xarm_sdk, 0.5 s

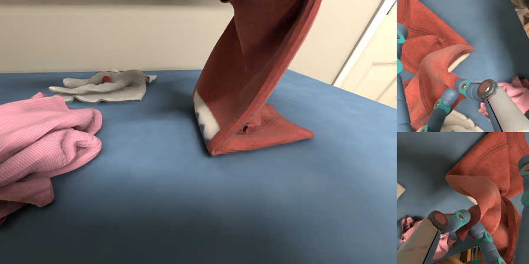R 462 5 202, -4 11 -99, -94 -33 0, 1, tips 0 2 121, 76 0 122, 0 16 121, -75 0 122. L 315 -45 199, -5 11 -99, -94 -33 1, 0, tips 0 -3 120, 75 0 121, 0 -16 121, -75 0 122. Base. Head 9 37. Camera 164 13 148, 79 12 -61, 15 -99 0
right.set_servo_cartesian([461.7, 4.6, 201.7, -179.7, 6.9, -70.6])
right.set_gripper_position(7)
right.move_thumb(0.0, 1.7, 120.8)
right.move_index(75.6, 0.0, 121.8)
right.move_middle(0.0, 16.1, 121.0)
right.move_ring(-75.0, 0.0, 121.8)
left.set_servo_cartesian([315.4, -44.8, 199.3, 179.7, 7.1, -70.6])
left.set_gripper_position(0)
left.move_thumb(0.0, -2.9, 120.1)
left.move_index(75.4, 0.0, 121.4)
left.move_middle(0.0, -15.6, 121.0)
left.move_ring(-75.2, 0.0, 122.0)
base.move(0.0, 0.0, 0.0)
head.move(8.5, 37.2)

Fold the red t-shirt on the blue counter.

right.set_servo_cartesian([476.5, -36.3, 167.8, -179.8, 2.9, -70.5])
right.set_gripper_position(0)
right.move_thumb(0.0, 23.6, 101.7)
right.move_index(75.6, 0.0, 121.4)
right.move_middle(0.0, -17.6, 96.2)
right.move_ring(-75.3, 0.0, 121.9)
left.set_servo_cartesian([329.0, -86.0, 165.4, 179.9, 2.7, -70.6])
left.move_thumb(0.0, -23.2, 101.7)
left.move_index(75.5, 0.0, 121.5)
left.move_middle(0.0, 16.7, 96.8)
left.move_ring(-74.9, 0.0, 122.1)
base.move(-0.2, 0.0, 0.0)
